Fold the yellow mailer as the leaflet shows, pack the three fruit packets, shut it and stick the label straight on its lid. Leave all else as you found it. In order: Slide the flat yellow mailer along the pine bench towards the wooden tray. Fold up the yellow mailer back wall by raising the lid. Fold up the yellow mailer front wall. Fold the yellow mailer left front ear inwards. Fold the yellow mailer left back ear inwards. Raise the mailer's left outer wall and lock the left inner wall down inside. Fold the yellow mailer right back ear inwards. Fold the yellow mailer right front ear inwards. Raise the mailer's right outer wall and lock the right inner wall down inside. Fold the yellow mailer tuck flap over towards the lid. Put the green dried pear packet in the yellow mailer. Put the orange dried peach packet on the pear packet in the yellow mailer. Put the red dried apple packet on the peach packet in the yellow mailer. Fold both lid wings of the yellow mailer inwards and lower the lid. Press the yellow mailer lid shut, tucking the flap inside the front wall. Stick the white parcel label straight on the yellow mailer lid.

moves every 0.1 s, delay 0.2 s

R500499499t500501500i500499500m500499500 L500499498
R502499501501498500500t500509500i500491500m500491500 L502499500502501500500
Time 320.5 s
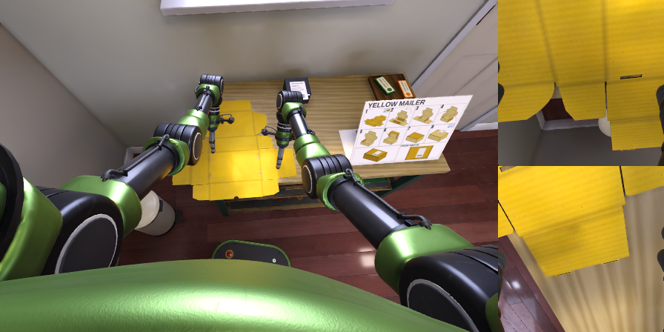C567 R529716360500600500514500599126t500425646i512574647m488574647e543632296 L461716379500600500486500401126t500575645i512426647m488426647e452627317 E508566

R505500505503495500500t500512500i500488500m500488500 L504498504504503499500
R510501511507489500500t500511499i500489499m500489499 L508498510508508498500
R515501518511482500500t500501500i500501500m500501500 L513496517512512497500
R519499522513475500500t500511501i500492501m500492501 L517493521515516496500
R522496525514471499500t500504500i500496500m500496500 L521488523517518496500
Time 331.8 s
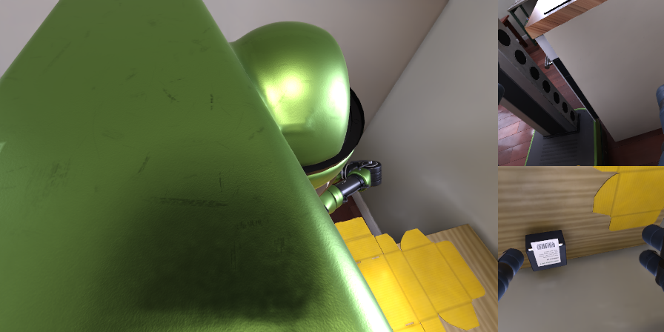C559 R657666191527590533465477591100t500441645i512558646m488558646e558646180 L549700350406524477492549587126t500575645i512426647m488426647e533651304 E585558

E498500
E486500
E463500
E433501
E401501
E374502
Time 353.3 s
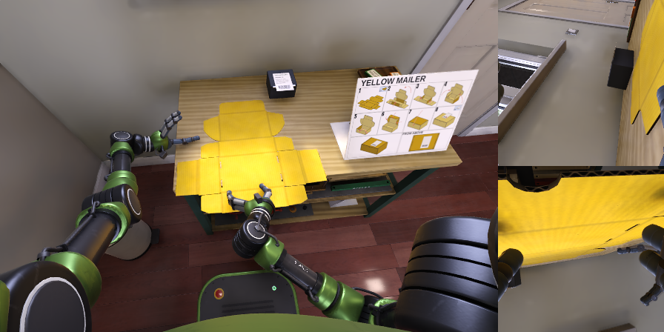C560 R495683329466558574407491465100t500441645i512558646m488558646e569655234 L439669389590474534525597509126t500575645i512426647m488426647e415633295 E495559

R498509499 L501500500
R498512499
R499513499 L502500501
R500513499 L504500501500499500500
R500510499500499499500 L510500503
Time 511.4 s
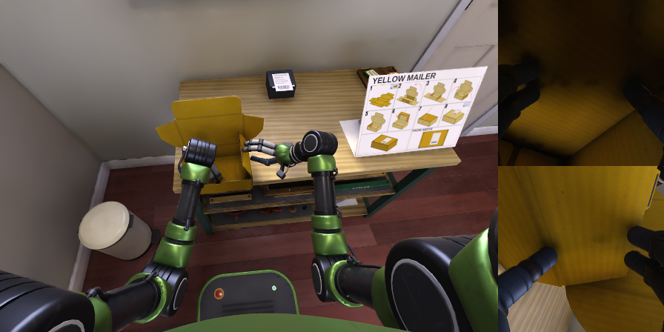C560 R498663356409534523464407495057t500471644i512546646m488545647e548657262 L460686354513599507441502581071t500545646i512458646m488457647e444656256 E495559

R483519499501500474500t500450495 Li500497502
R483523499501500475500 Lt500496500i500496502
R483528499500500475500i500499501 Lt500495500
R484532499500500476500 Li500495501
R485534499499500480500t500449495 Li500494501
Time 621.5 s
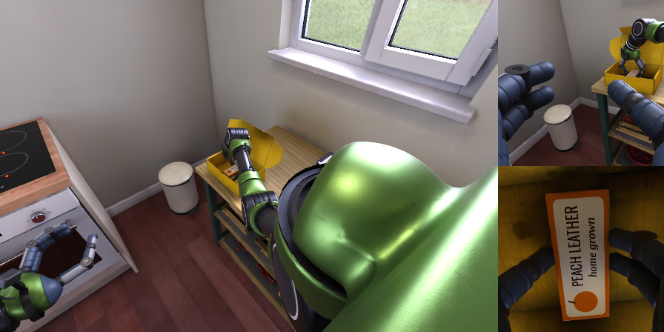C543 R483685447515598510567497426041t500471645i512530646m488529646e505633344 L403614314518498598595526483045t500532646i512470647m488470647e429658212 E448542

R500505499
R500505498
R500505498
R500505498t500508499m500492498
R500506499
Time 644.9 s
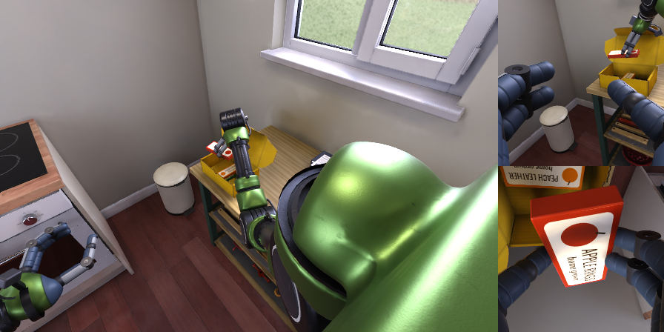C543 R473657439458587525437492423046t500468645i512533647m488528647e506642335 L403614314518498598595526483045t500532646i512470647m488470647e429658212 E448542

R509550506
R505539502
R502527500
R501517499
R500508499
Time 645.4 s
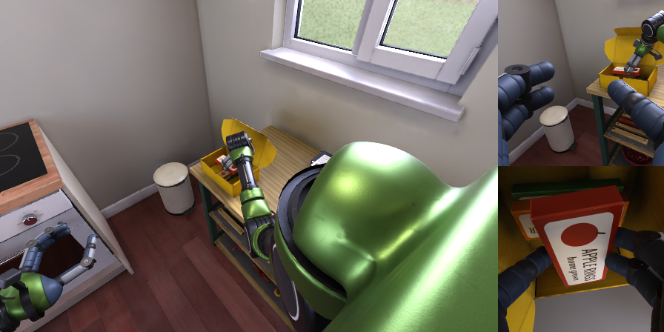C543 R477678443459587529431491428046t500468645i512533647m488528647e508645331 L403614314518498598595526483045t500532646i512470647m488470647e429658212 E448542

hold
hold
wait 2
R500501499
R500503499
R500505498
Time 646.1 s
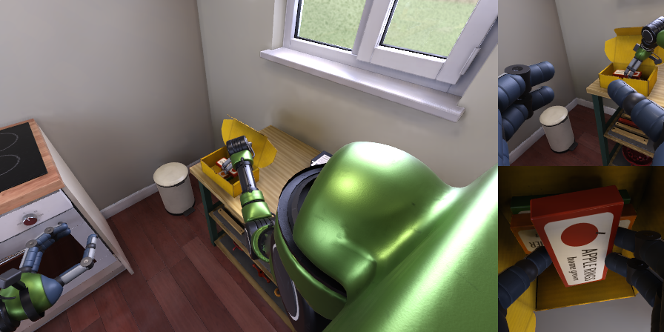C543 R477680443459587529431491428046t500468645i512533647m488528647e508646331 L403614314518498598595526483045t500532646i512470647m488470647e429658212 E448542

R500505498
R500506498
R500506499
R500506499
R501505499
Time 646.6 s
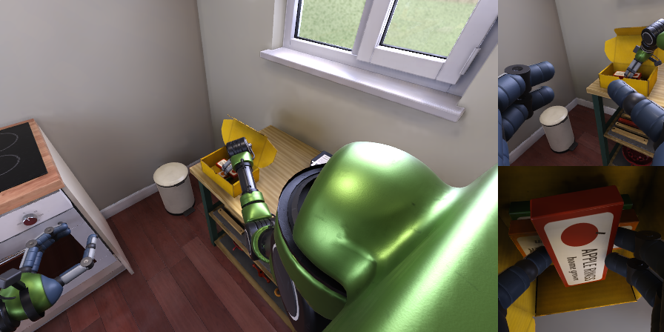C543 R477683443459587529431491428046t500468645i512533647m488528647e508646331 L403614314518498598595526483045t500532646i512470647m488470647e429658212 E448542

R500498499
hold
R500498499
hold
hold
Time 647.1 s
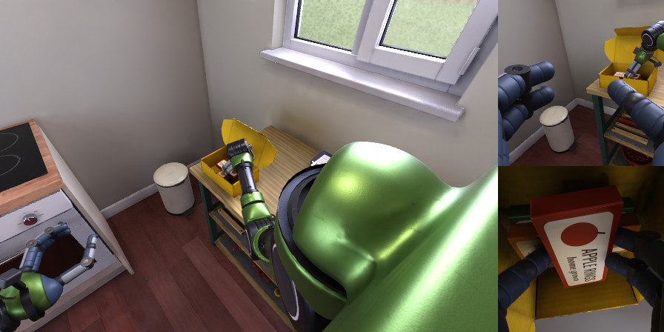C543 R477684443459586529431491428046t500468645i512533647m488528646e508646331 L403614314518498598595526483045t500532646i512470647m488470647e429658212 E448542

hold
Rt500506499i500492499m500497500
Rt500502500i500498500m500499500
Rt500499500i500501500m500501500
Rt500498500i500502500m500503500
Rt500497500i500503500m500504500
Rt500496500i500504500m500506500
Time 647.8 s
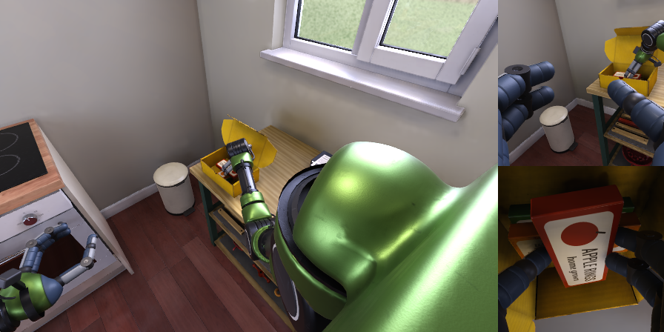C543 R477683443459586529431491428049t500466645i512535647m488528647e508646331 L403614314518498598595526483045t500532646i512470647m488470647e429658212 E448542

Rt500494500i500505500m500511500
Rt500496500i500502499m500508500
hold
Rm500501500
hold
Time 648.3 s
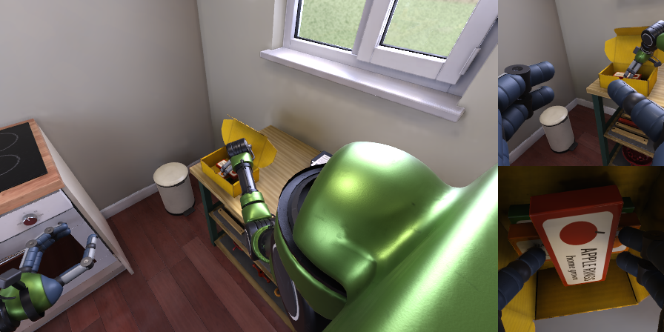C543 R477683443459587529431491428061t500460645i512539646m488539647e508646331 L403614314518498598595526483045t500532646i512470647m488470647e429658212 E448542

R501498498
hold
hold
R500498499
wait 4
R500495499
R500491499
R500483498
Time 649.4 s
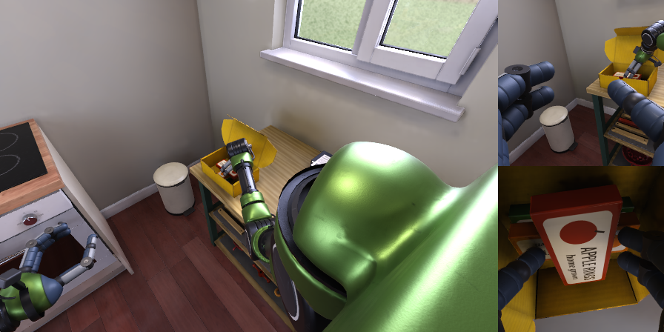C543 R477683443459587529431491428061t500460645i512539646m488539647e508646331 L403614314518498598595526483045t500532646i512470647m488470647e429658212 E448542

R500476498
R498466496500501501500
R494459494499502503500
R487457490497504508500
R481460486495507514500
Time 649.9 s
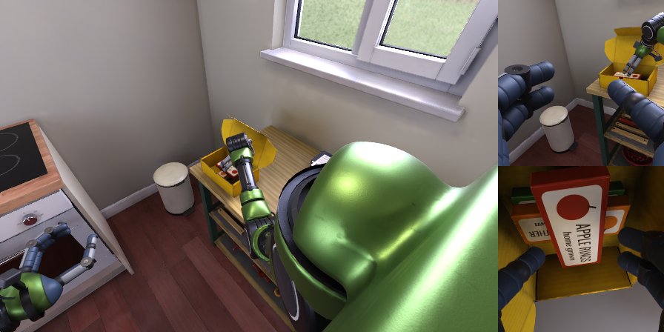C543 R476674442458586529430490429061t500460645i512539646m488539647e507645332 L403614314518498598595526483045t500532646i512470647m488470647e429658212 E448542

R474466482492511520500
R470472478489513525500
R467476475486515527500
R467478473485516528500
R468480472483516527500
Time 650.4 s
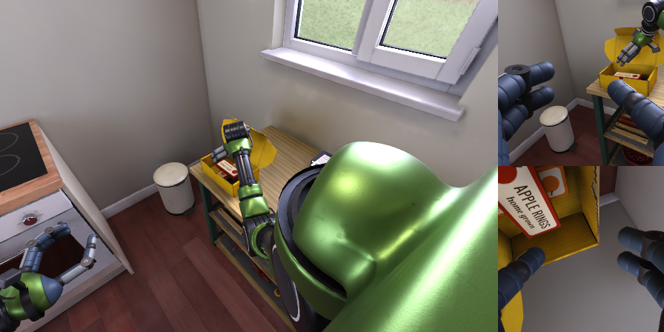C543 R466660435441576528427464442061t500460645i512539646m488539647e506645332 L403614314518498598595526483045t500532646i512470647m488470647e429658212 E448542

R468481471482515527500
R469484469481515526500
R469487467480515525500
R470492466478515524500
R471495465477514523500
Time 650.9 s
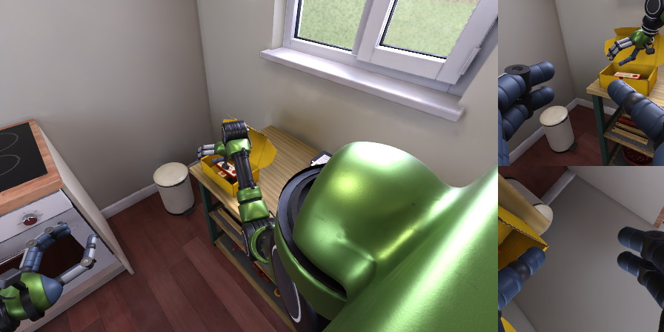C543 R452653424422556527437428471061t500460645i512539646m488539647e506647329 L403614314518498598595526483045t500532646i512470647m488470647e429658212 E448542

R473499464475514522500
R474502463474514520500
R476505463474513518500
R479506464475512516500
R484506470479510513500
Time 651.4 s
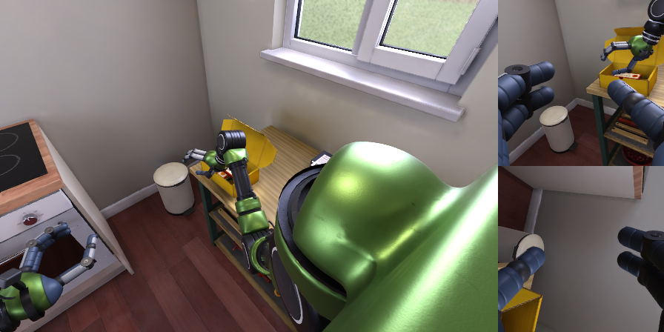C543 R441652410413541528460409510061t500460645i512539646m488539647e506651322 L403614314518498598595526483045t500532646i512470647m488470647e429658212 E448542

R489505477484507509500
R494503486490504505500
hold
hold
hold
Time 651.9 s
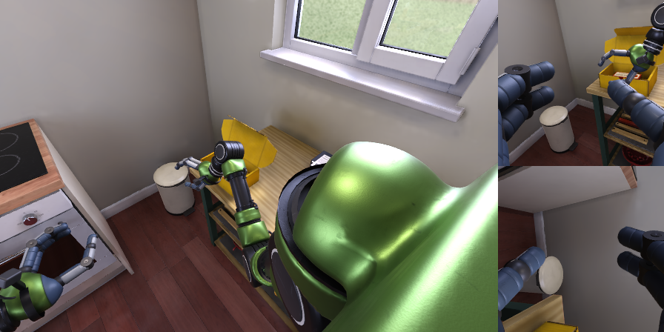C543 R436654402411536529474409533061t500460645i512539646m488539647e507654317 L403614314518498598595526483045t500532646i512470647m488470647e429658212 E448542

hold
B501501499
B503504494
B507508487
B512512480
B516516473
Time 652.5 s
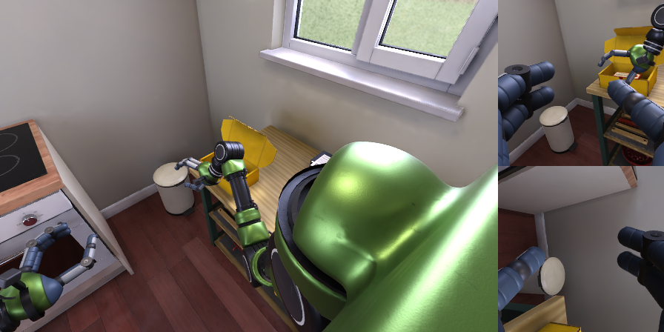C543 R436654402411536528474409533061t500460645i512539646m488539647e506654317 L403614314518498598595526483045t500532646i512470647m488470647e427658213 E448542

B519520466
B523524460
B527528454
B531531448
B534534442
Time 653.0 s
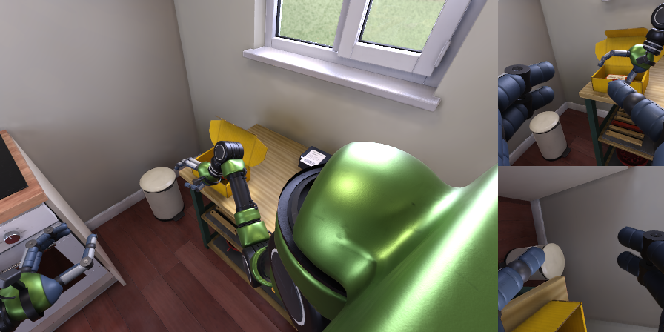C543 R436654402411536528474409533061t500460645i512539646m488539647e506654317 L403614314518498598595526483045t500532646i512470647m488470647e426658213 E448542

B537537437
B540540432
B543542428
B545543425
B547545421
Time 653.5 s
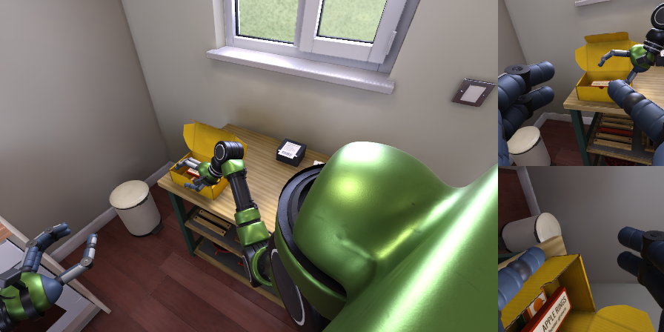C543 R436654402411536528474409533061t500460645i512539646m488539647e506654317 L403614314518498598595526483045t500532646i512470647m488470647e425658214 E448542

B549547418
B551549416
B552549414
B552550413
B553550412
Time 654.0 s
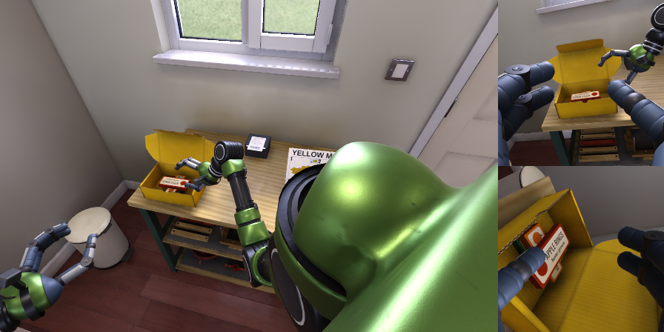C543 R436654402411536528474409533061t500460645i512539646m488539647e506654317 L403614314518498598595526483045t500532646i512470647m488470647e424658215 E448542

B553550412
B553550412
B552549414
B551548416
B549547418
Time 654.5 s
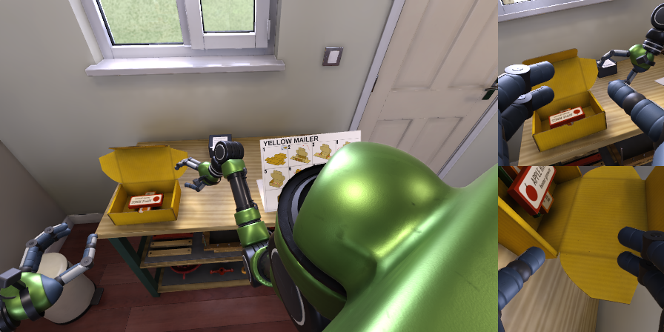C543 R436654402411536528474409533061t500460645i512539646m488539647e506654317 L403614314518498598595526483045t500532646i512470647m488470647e425658215 E448542

B547546420
B546544423
B544542427
B541540432
B537537436
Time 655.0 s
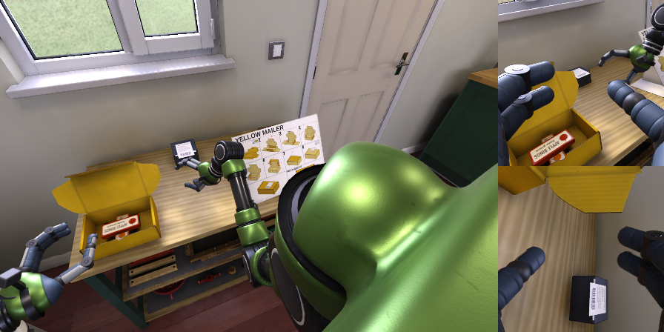C543 R436654402411536528474409533061t500460645i512539646m488539647e506654317 L403614314518498598595526483045t500532646i512470647m488470647e426659214 E448542

B534534441
B531531447
B527528453
B524525459
B520521465
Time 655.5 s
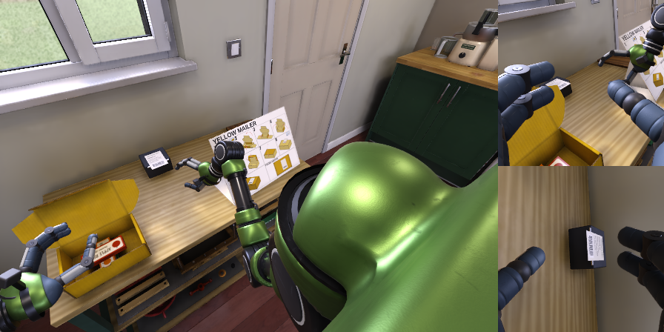C543 R436654402411536528474409533061t500460645i512539646m488539647e507654317 L404614314518498598595526483045t500532646i512470647m488470647e427659213 E448542

B516517472
B512513478
B508509485
B504505492
hold
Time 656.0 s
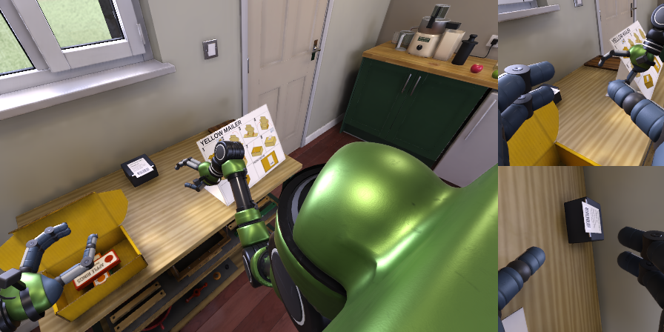C543 R436654402411536528474409533061t500460645i512539646m488539647e508654317 L404614314518498598595526483045t500532646i512470647m488470647e429658213 E448542

hold
hold
hold
R499499499
hold
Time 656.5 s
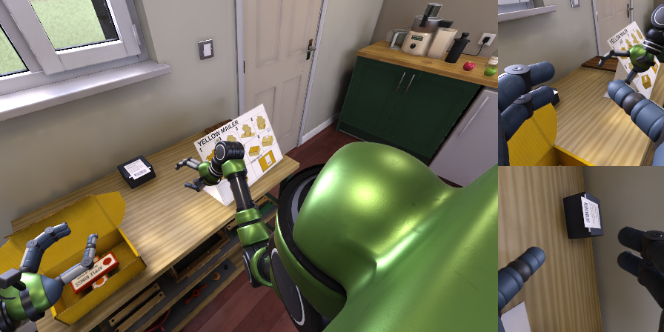C543 R436654402411536528474409533061t500460645i512539646m488539647e507654317 L403614314518498598595526483045t500532646i512470647m488470647e429658212 E448542

hold
hold
E503501
E520506
E551515
E586525
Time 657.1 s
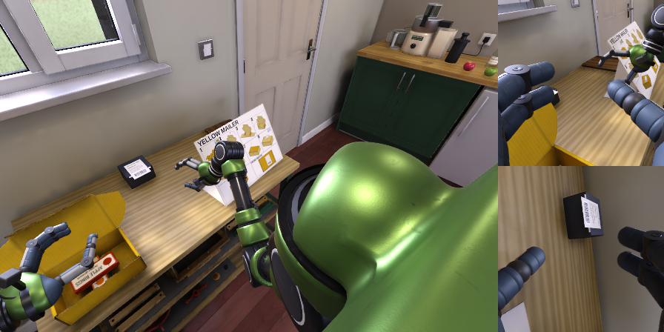C543 R437654402411536529474409534061t500460645i512539646m488539647e507654317 L404614314519498598595526483045t500532646i512470647m488470647e429658213 E448542

E613534
E626537
E620536
E597528
E561518
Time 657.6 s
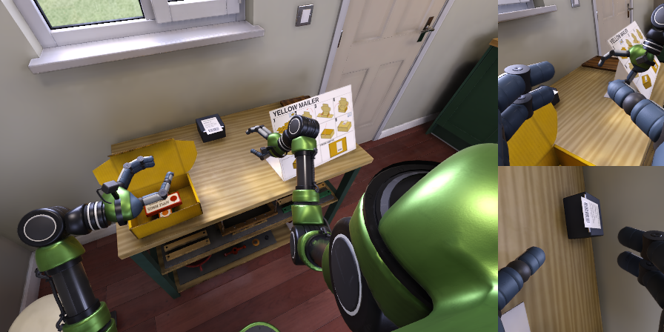C552 R538651409439536571496409542061t500460645i512539646m488539647e553650300 L464610351567498574572526435045t500532646i512470647m488470647e432655252 E480551

hold
hold
hold
hold
hold
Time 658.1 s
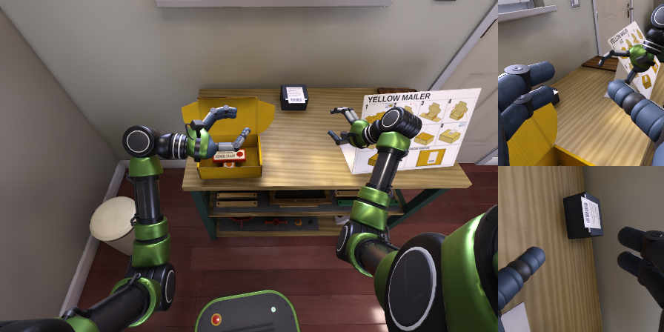C556 R575649397456536582505409542061t500460645i512539646m488539647e567649287 L490609356581498558557526422045t500532646i512470647m488470647e438653265 E492555

hold
R495499500499501503500t500504500i500496500m500496500 L493503503499499500500
R490500500497502507500t500505500i500495500m500495500 L484507509497498499500
R480501502495504514500t500505500m500495500 L470515518495495499500
R473501503492505520500t500505500i500495500m500495500 L459521527492493498500
R466501505489506525500t500501500i500499500m500499500 L452526532490492497500
R463501507486507528500t500508499i500494500m500494499 L449529535489491497500
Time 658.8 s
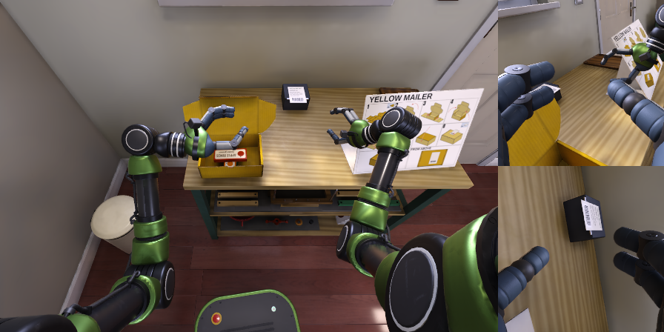C556 R571650397455535582514412545052t500465645i512534646m488534647e566649287 L485612360580500561559523423045t500532646i512470647m488470647e436653266 E492555

R462499507485506529500t500502500i500498500m500498500 L448530536489491497500
R463498506484506530500t500507499i500495499m500494499 L447531537488491497500
R465496503484505529500t500498500i500500501m500500501 L444530537488490497500
R467495501483505528500t500498501i500501501 L441529535488490497500
R469494499484504526500 L437528533489489497500
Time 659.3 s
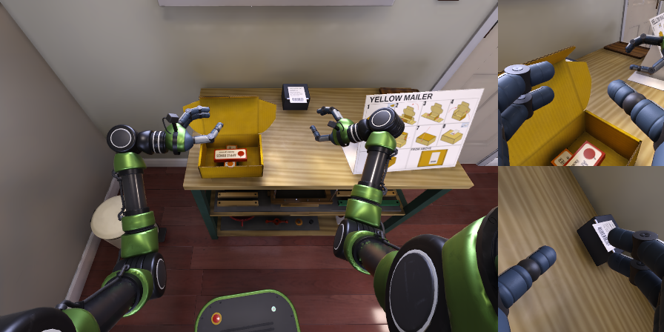C556 R557650400449532580549434557040t500472645i512529646m488529646e565648289 L465624375572507569568508427045t500532646i512470647m488470647e430650271 E492555

R470493498484504526500m500501500 L436527532489489497500
R469494499484504526500 L438527532489490497500
R467495503484504527500 L444527533488490497500
R464497509483504528500 L458527535488491497500
R461499516483505528500 L474527536489492497500
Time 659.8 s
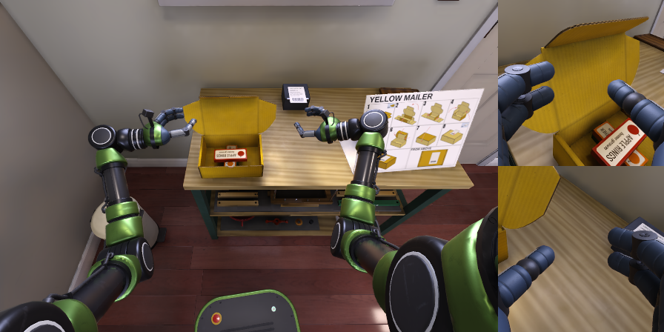C556 R544648400443530577571471564045t500468646i512531647m488530647e563648289 L440636389563515576578494437045t500532646i512470647m488470647e421645279 E492555

R461500520484505525500 L492524536490494498500
R464502521486505521500 L506521532492496499500
R472502517490504515500 L512514524494498499500
R480502512494502509500 L512509515
R489500506497501505500 L508503507498499500500
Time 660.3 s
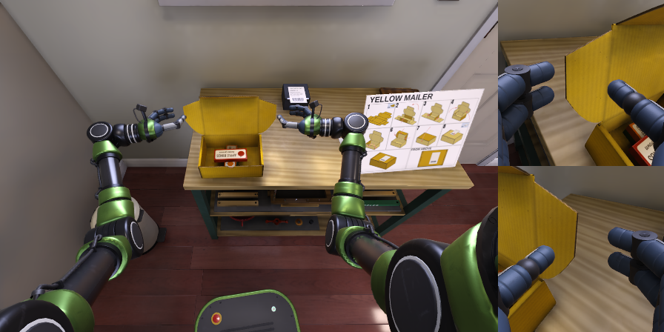C556 R529648407438526574578512561045t500468646i512531647m488531647e559647293 L433646403557524579582483446045t500532646i512470647m488470647e418637289 E492555

R495499502
hold
L500499499
hold
hold
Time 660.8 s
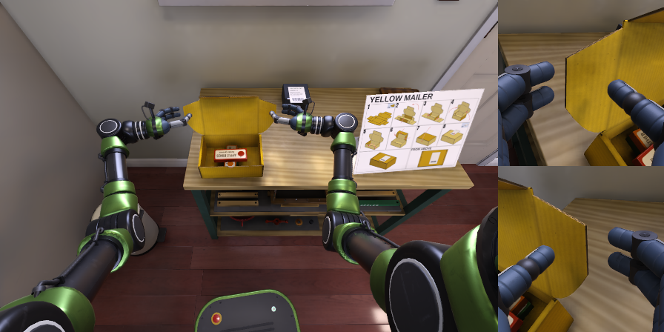C556 R525648410438525574578519559045t500468646i512531647m488531647e558646294 L435648406556526579583482447045t500532646i512470647m488470647e419636290 E492555

hold
hold
R501499499 L500498499
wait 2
R497500501499500500500t500506500i500494500m500495500 L502499501499500500500t500495500i500505500m500505500
R492500503498500499500 L505501504498500500500
R485501507496501499500t500506500i500494500m500494500 L508502509496500500500t500495500i500505500m500505500
R481502509495501499500t500506500i500494500m500494500 L511503511495500499500t500495500i500505500m500505500
R480503509t500506500i500494500m500494500 L514503512t500495500i500505500m500505500
R481503508497501500500t500506500i500494500m500494500 L516503510497500500500t500495500i500505500m500505500
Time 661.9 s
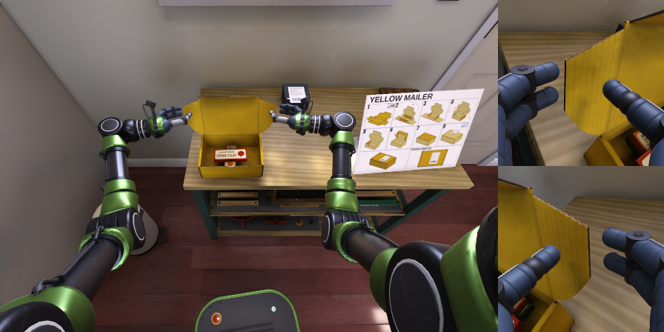C556 R523649412438527574579520558033t500475646i512525647m488525647e557645296 L437648408556528578583480448035t500526646i512475647m488475647e419635293 E492555

R485501505t500506500i500494500m500494500 L513501507t500495500i500505500m500505500
R491500503t500506500i500494500m500494500 L509501503t500495500i500505500m500505500
R495499500t500506500i500494500m500494500 Lt500495500i500505500m500505500
Rt500501500i500494500m500494500 L502499498t500495500i500505500m500505500
Rt500503499i500497499m500498499 Lt500495500i500505500m500505500
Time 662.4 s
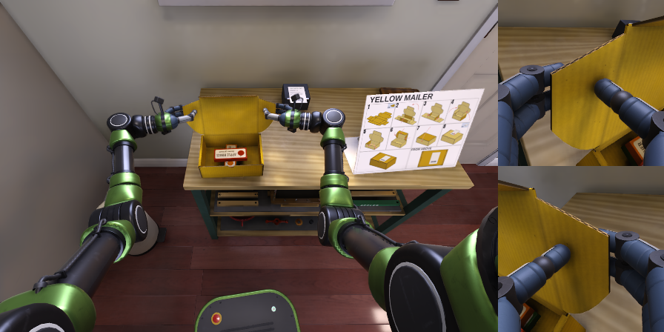C556 R516650414439530573579522557016t500484646i512516647m488517647e555644297 L441650412556530577583478448020t500519645i512482647m488482647e421633295 E492555

Rt500507497i500495498m500496498 L501499498500499500500t500498499i500502499m500502499
R500499498t500512494i500492496m500493496 L501499498t500494497i500505498m500505498
Rt500512494i500491496m500492496 L501499498t500490495i500508497m500508497
R500499498500501499500t500510496i500491496m500492497 Lt500489495i500508497m500508497
Rt500507498 Li500508497m500507497
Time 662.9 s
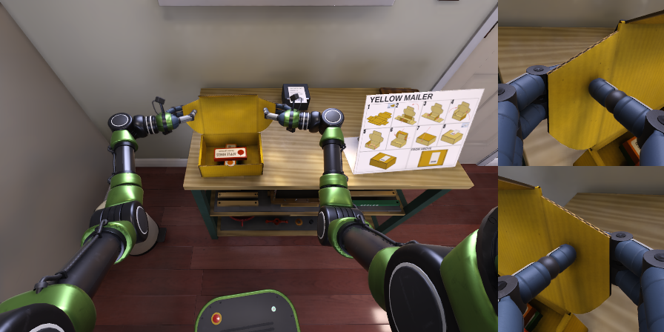C556 R516650414439530573579522557005t500490643i512512646m488512645e555645297 L442650412556531577583478449010t500513644i512486646m488487646e421634294 E492555

Lt500493498m500506498
hold
R500500499 Lm500506498
Li500507498
Lm500507498
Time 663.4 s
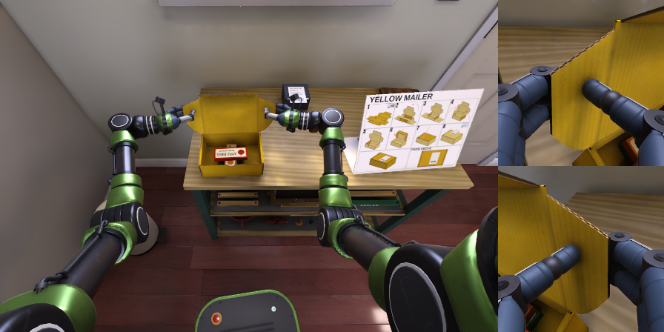C556 R516650414440530574580522556003t500491643i512511646m488511645e555645297 L442649411556530577583478449004t500510643i512489645m488489645e421634294 E492555

hold
R500499498 L500499498
R499499496500501500500 L501498496501499500500t500493498i500508497
R498498492501503500500 L503497493501497501500
R496496487502504499500 L505496488502496501500
R493494482504506498500 L508495483503494502500
R490493478505507497500i500491496m500492497 L512494478505493503500t500493498i500509497m500508497
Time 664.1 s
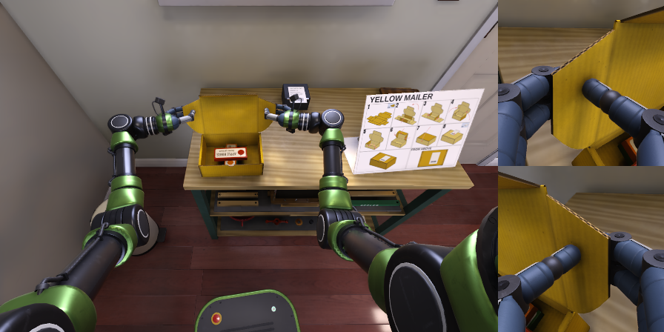C556 R516649412441530575581521555003t500492643i512511646m488511645e554646294 L442649410554530579584479450002t500509643i512490646m488490646e422636291 E492555

R486494475506508496500 L516494476506492504500
R482495473507508496500 L520495475506492504500t500496499i500510496m500510496
R479496473506509497500t500501500i500490496m500490496 L523496476506491503500
R477498475505511499500 L525498477505489502500i500511495
R479500479504511500500m500492497 L523501480504489501500i500509496
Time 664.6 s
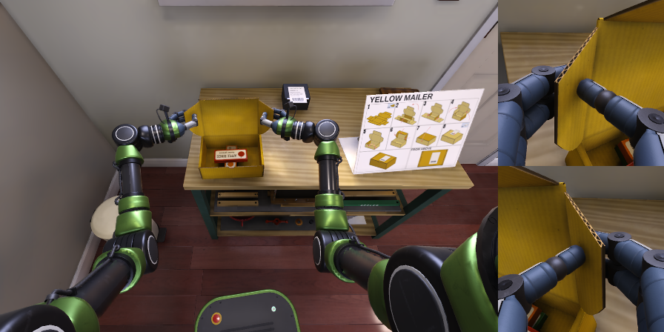C556 R511647404451527583587513547000t500494642i512510645m488510645e551653281 L447647402544527586590486459000t500506643i512490646m488490646e428647278 E492555

R482502483503509500500t500503499i500492498m500494498 L519502485503491500500
R488502489502506500500t500505498i500494498 L513502490502494500500i500507498m500508497
R492501494 Lt500494497
R496501497 L504501497i500506498
hold
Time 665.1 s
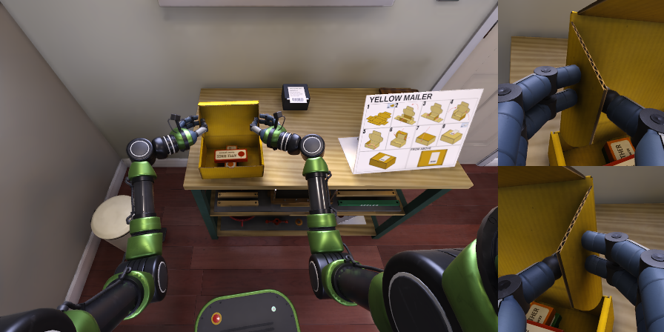C556 R506647398462524589592511537001t500491644i512509645m488510645e548656271 L453647397533523592594489469000t500509644i512492645m488491645e433652268 E492555

R498501498500500500500
hold
hold
R498502496501500501500 L502502496501501500500
R498504492502500501500t500505498i500495499m500495498 L503504493503500499500t500494497i500504498m500506497
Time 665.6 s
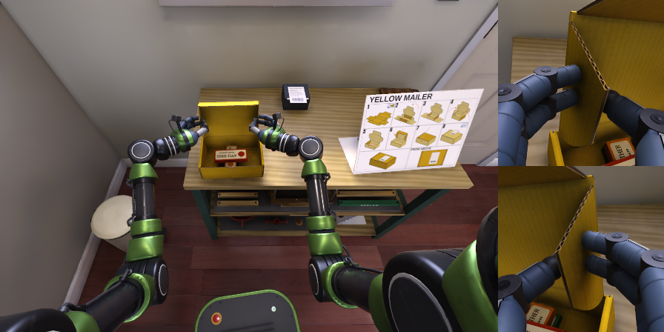C556 R506647398463523590593511536001t500491644i512509644m488510645e548657270 L453647396532523592595489470000t500509644i512492645m488491645e434653267 E492555

R499507485505501501500t500504498i500496499 L503508487505500499500t500495498i500504499
R499511479507502502500 L503511481507500499500i500503499m500506498
R499515475508502502500i500497499m500496498 L503515477508499498500t500496498
R499518474508503503500t500503499 L502518475508499498500m500505498
R500520475507503502500 L502521476507498498500i500503500
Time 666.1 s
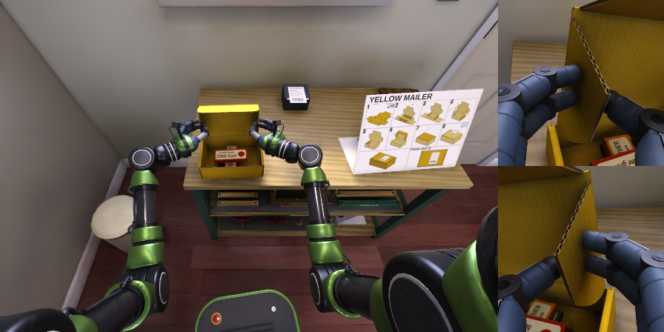C556 R506650393464516592593510535001t500491644i512509645m488510645e548658263 L454649391532516593595490470001t500509644i512491645m488490645e435655261 E492555

R500522476505503502500m500496499 L501523477505497498500
R500523478504503501500 L501524478504497499500
R500525480504504501500i500497500 L501526480504496500500t500497499
R500526482504505500500 L501527482504496501500
R500526485504505499500 L501526485503495501500
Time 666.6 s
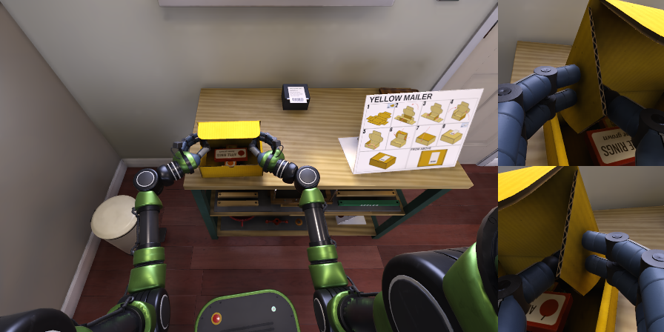C556 R506658384468508595595509531001t500491644i512509645m488510645e549659251 L454658383528508596596490473001t500509644i512491645m488490645e437658249 E492555

R500522489503505498500t500504499i500496499m500496498 L501522489503495501500t500496498m500506498
R500516492 L500517492502496501500
R500510495501502499500 L500510495i500503499
R500505497501501500500m500495499 L500505497t500496499
hold
